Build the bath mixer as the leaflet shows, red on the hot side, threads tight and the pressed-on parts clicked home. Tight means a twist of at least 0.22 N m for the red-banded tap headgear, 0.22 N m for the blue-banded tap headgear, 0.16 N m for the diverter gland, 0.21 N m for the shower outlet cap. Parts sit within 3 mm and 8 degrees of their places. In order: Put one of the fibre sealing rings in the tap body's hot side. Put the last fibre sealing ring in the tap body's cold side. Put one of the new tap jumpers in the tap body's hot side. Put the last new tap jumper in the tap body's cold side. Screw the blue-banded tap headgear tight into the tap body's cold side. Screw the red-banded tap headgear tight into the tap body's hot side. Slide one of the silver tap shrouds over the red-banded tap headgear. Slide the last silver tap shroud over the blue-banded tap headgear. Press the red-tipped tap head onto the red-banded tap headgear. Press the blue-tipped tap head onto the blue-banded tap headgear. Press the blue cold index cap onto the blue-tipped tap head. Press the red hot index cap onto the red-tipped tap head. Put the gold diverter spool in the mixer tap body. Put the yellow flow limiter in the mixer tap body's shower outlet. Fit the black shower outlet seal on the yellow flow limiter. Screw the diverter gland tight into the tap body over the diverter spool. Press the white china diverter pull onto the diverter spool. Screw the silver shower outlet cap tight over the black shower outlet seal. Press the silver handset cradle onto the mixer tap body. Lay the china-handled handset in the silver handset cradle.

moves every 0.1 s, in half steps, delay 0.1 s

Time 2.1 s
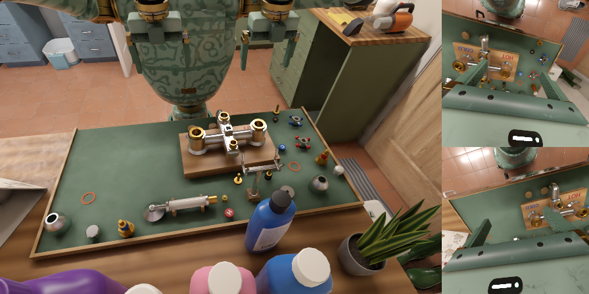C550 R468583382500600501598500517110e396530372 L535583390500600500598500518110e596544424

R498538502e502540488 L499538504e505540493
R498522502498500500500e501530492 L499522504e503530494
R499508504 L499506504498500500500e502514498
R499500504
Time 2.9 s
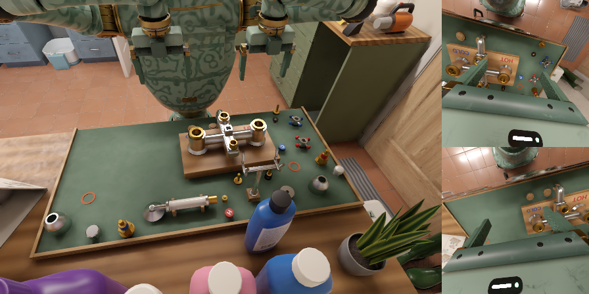C550 R468589382500600501598500517110e396536370 L535589391500600499598500518110e597550423

L514524474500494500460
L527536456500490500460
L536546439500486500481
L542552426500484500500
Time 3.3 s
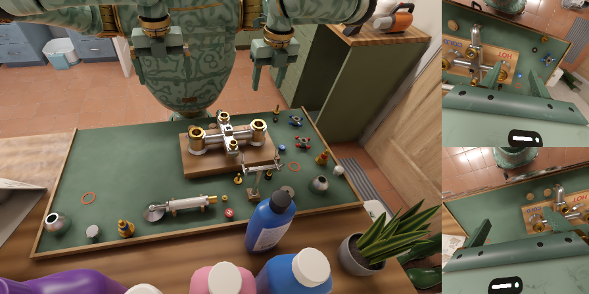C550 R468589382500600501598500517110e396536370 L540596382500600500597500525051e598554423

L545552420500482498500
L545552420498482498500
L545554420498482500500
L545558420498482500500
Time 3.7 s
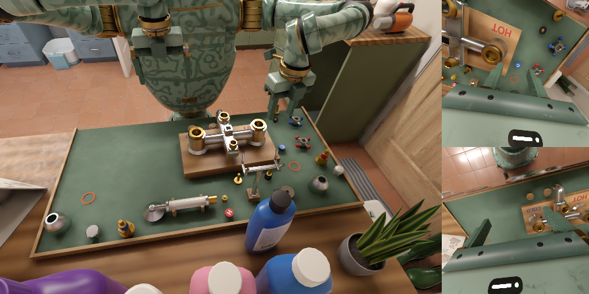C550 R468589382500600501598500517110e396536370 L550608365500600501593500538051e596559419

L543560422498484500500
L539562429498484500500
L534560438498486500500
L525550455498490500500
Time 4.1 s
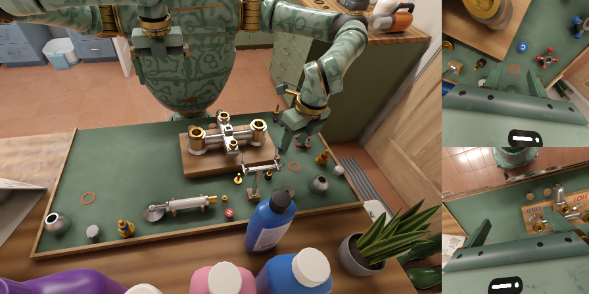C550 R468589382500600501598500517110e396536370 L559621350500600501588500548051e592565412

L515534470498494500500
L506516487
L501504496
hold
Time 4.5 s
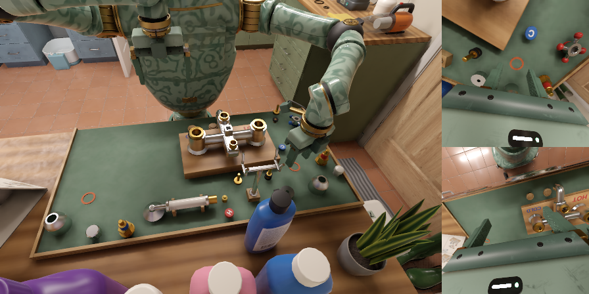C550 R468589382500600501598500517110e396536370 L561626346500600501586500551051e591568410

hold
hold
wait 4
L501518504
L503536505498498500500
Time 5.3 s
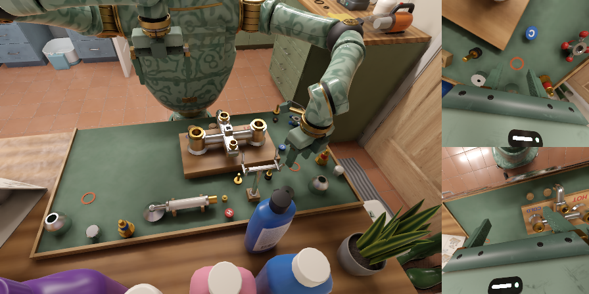C550 R468589382500600501598500517110e396536370 L561626345500600501586500551051e591569410

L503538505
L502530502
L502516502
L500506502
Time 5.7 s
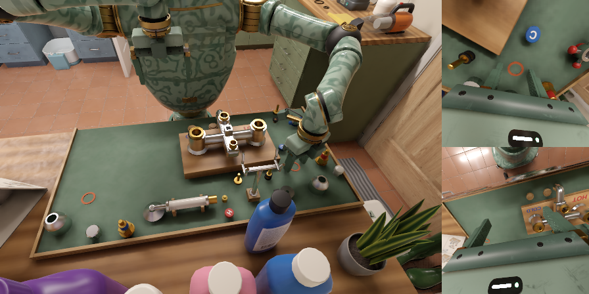C550 R468589382500600501598500517110e396536370 L562634346500600500586500551051e591572411

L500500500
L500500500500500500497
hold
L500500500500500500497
